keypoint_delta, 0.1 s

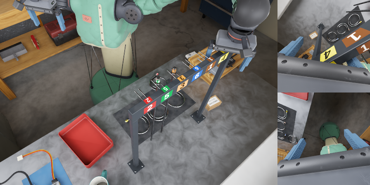R -369 528 710, 0 100 0, -96 0 28, 110. L 296 530 491, 0 100 0, -96 0 27, 110. Camera 1009, 0 82 57, 100 0 0

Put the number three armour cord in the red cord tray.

R500500500461501512538501490
